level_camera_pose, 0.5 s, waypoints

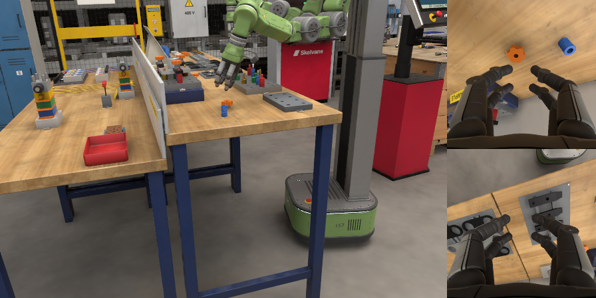R 48 154 2174, 0 100 0, 2 0 -100, 36, tips 18 -26 146, 18 26 147, -18 26 147, -18 -26 147. L -7 250 1285, -33 94 10, -30 0 -95, 29, tips 19 22 147, 18 -23 146, -18 -22 146, -18 22 146. Base. Camera 1225, -1 37 93, 100 4 0
R512539794500600500502500400036t500500500i500500500m500500500r500500500 L498563571467594510470500405029t500500500i500500500m500500500r500500500 B500500500

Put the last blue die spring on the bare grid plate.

R512539794500600500502500400035t500500501 L494567547460591500501500400028
